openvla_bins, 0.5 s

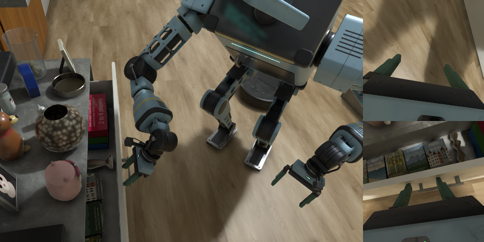R -195 189 1041, -66 60 45, -19 -71 67, 62. L 384 258 1049, -46 72 52, -78 -61 16, 110. Camera 1214, 8 -70 -71

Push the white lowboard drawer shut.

66 133 116 128 128 128 144 128 128 128 128 128 128 255
